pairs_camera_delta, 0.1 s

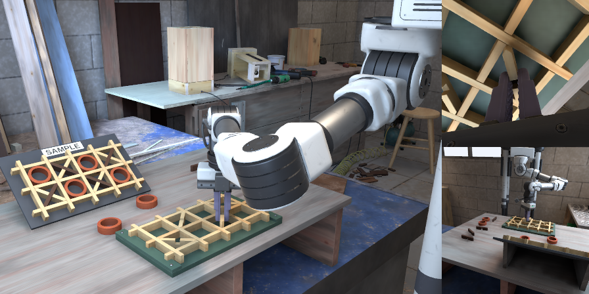R 3 156 1051, -1 95 30, 100 2 -2, 8. Base. Camera 515, 1 -95 -31

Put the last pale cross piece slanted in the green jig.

position x=+0 y=+9 z=+3 grip=-8 | base forward=+0 left=+0 turn_left=+0.0
